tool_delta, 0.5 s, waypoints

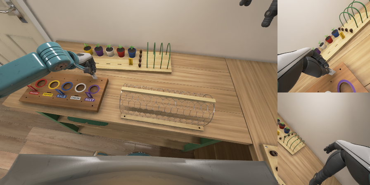R 320 156 362, 0 100 0, 3 0 100, 96, tips 15 -12 123, 21 106 124, 4 106 125. L -233 442 396, 1 100 4, -10 5 -99, 0, tips 15 -40 125, 23 -55 125, 6 -55 125. Base. Head 2 58. Camera 543, 0 85 53, 100 0 0

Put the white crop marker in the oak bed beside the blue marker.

R500500500500500500500 L437590496502500503500t501495498i500502499m500502499
